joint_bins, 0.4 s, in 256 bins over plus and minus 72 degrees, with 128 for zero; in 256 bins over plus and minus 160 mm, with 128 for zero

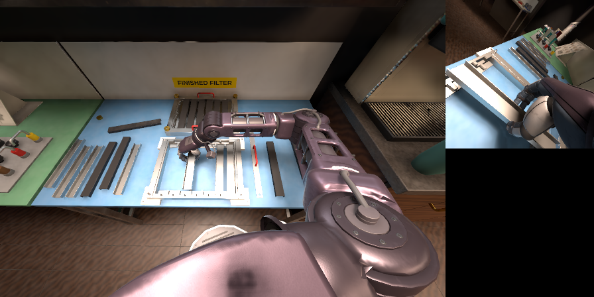R joints 63 40 -81 112 67 -52 1, 435 -10 74, 0 1 -100, 35 94 1, 27, tips 13 19 104, 20 59 105, 6 59 105, -8 35 47, -18 35 43. Torso joints 666. Base. Head -20 56. Camera 118 -27 575, 53 -19 -83, -34 -94 0

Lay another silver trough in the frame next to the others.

120 146 128 136 129 137 117 40 128 128 128 128 128 128 128 128 128 128 128 128 128 128 128 128 128 128 128 128 128
